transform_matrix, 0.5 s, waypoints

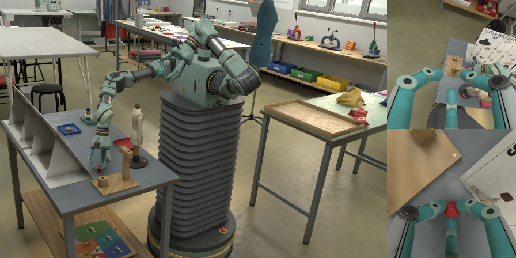R 617 38 27, 22 26 -94, 38 -91 -17, 20, tips 0 -18 146, 15 9 146, -16 9 146. L 430 271 499, 64 -6 -77, 52 -70 49, 32, tips 0 24 146, 21 -12 146, -21 -12 146. Base. Camera 1238 1471 882, -58 -72 -38, -80 60 8
right matrix: 0.900 0.378 0.218 0.617 0.319 -0.910 0.264 0.038 0.298 -0.168 -0.940 0.027; gripper: 0.020; thumb: 0.000 -0.018 0.146; index: 0.015 0.009 0.146; middle: -0.016 0.009 0.146
left matrix: 0.563 0.522 0.641 0.430 0.714 -0.697 -0.059 0.271 0.416 0.491 -0.765 0.499; gripper: 0.032; thumb: 0.000 0.024 0.146; index: 0.021 -0.012 0.146; middle: -0.021 -0.012 0.146
base: 0.000 0.000 0.000

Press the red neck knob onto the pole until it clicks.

right matrix: 0.897 0.387 0.212 0.611 0.327 -0.906 0.271 0.030 0.296 -0.174 -0.939 0.077; gripper: 0.005; thumb: 0.000 -0.008 0.141; index: 0.003 0.001 0.139; middle: -0.002 0.001 0.139
left matrix: 0.563 0.522 0.641 0.431 0.714 -0.697 -0.059 0.270 0.416 0.491 -0.765 0.499; thumb: 0.000 0.025 0.146; index: 0.021 -0.011 0.147; middle: -0.020 -0.011 0.147
